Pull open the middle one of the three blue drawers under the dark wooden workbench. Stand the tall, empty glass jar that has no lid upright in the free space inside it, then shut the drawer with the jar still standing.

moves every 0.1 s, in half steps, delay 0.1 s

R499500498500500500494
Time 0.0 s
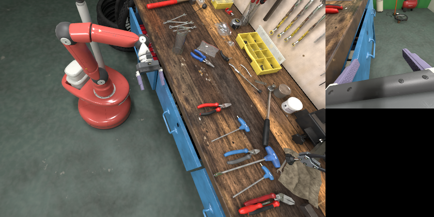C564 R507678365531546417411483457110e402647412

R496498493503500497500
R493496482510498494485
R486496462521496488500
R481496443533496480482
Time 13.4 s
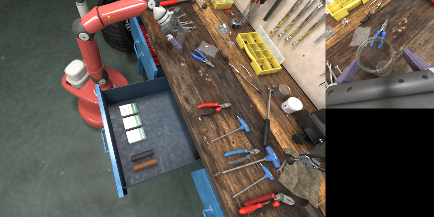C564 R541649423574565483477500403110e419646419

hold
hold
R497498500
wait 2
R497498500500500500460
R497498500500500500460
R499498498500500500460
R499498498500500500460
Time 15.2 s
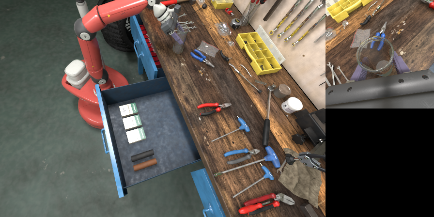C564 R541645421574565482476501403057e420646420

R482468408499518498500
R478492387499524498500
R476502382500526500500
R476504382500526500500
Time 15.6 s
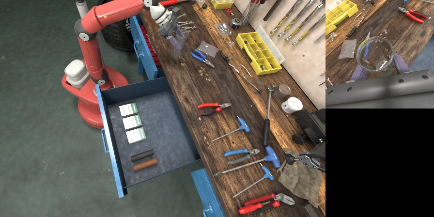C564 R537639401571565472463500407057e421646419

R477506383500524500500
R477506383500524500500
R476506384500526500500
R476504384500526500500
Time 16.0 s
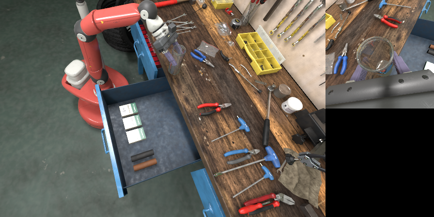C564 R532641374564565458445500416057e422646418

R475504383499526498500
R476506384499526498500
R476508384499526498500
R476518387500528500500
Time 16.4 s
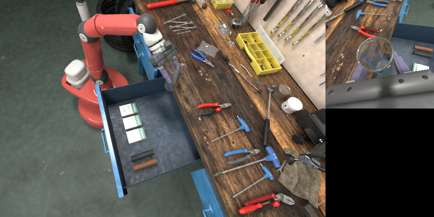C564 R528643350555565447431501428057e428647417

R475532390500530500500
R477550402500530500500
R479568413500530500500
R480582430499530498500e519504505
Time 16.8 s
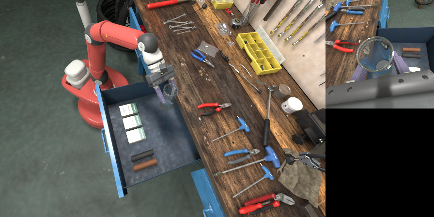C564 R524651332544565438418501442057e433648415

R483596446498528501500
R489602462498526501500
R490606469500526500500
R491608474500524500500
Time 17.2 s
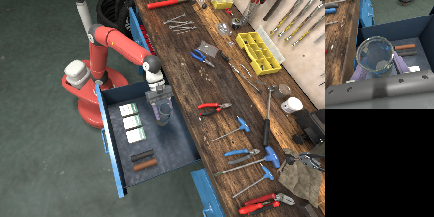C564 R521672321531565430408500460057e436648416

R492608478500522500500
R493606482500518500500
R495598491500510500500
R495578497500504500500
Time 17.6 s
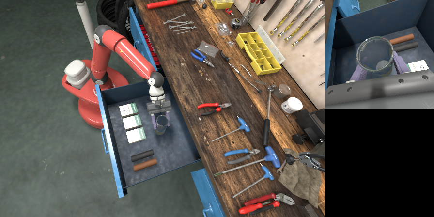C564 R520697316520564426404500474057e444650418

R496552501
R498526501
R498508501
R497500500
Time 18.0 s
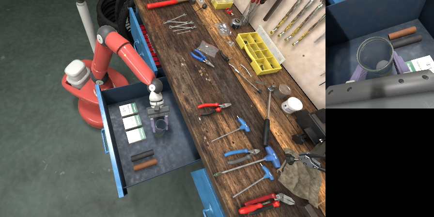C564 R520704316520564426403500474057e446651418

hold
hold
R498510501
R497524500e516504507
R499534498
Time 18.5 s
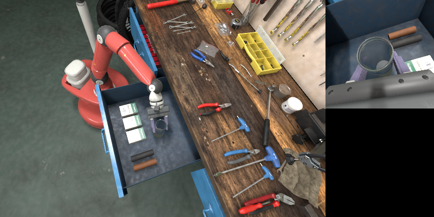C564 R520706316520565426403500474057e447651419

R499536498
R497530500502502499500
R497518500
hold
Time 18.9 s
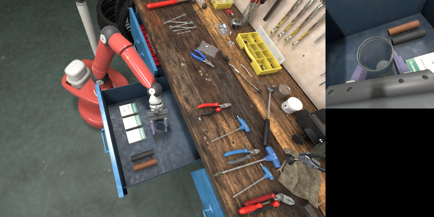C564 R520713316520565426403500474057e450652420

R498500501
hold
hold
R499500498500500500534
hold
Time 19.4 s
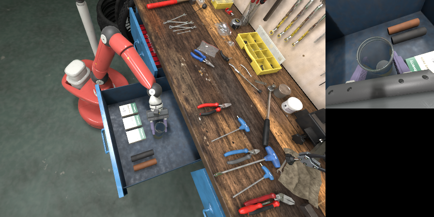C564 R520714316519565426403500475057e450652420

hold
hold
hold
hold
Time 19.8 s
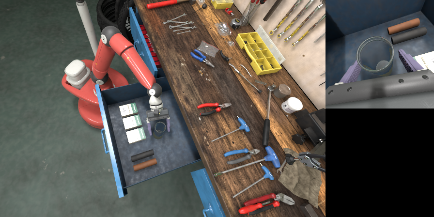C564 R520714316519565426403500475091e450652420

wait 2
R495490509
R491478523
R482458541500498497500
R474442553502498496495
R451432541509496492500
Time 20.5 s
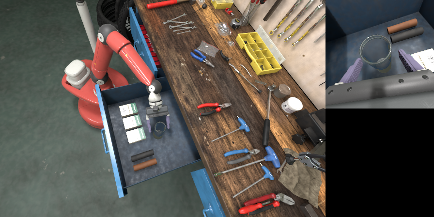C564 R518708322521565427403501474091e439649421

R433428520517494489493
R415430493521490485500
R414436478521488482493e363506437
R412440473521490482500e373518437
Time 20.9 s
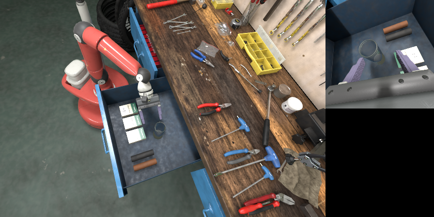C564 R506695326529569434405511470080e418646413

R413440471523490481493e383526439
R412438473523488481500
R412438473523488481492
R412440473523488481500
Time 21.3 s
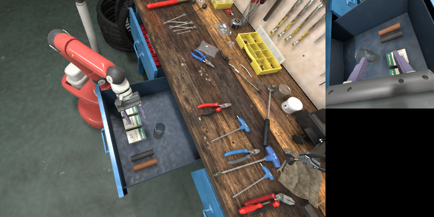C564 R488683320543574448410529466066e392651401

R410446471523488481484
R406460472524488482500
R400478472526488481477
R400502472524488479500
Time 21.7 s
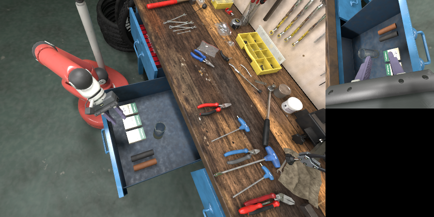C564 R469672315557574465419546465042e376661390

R403524472524488479478
R415546477524488479500
R433564486524488479493
R469578497523488481500
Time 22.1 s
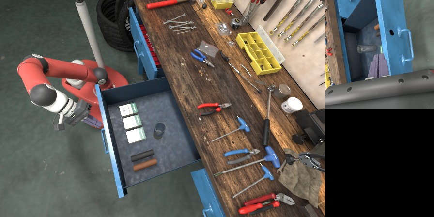C564 R447678308572567485432566468000e357679379

R501582507521490485500
R519564510517492489500
R518540509509496492500
R509518505503498497500
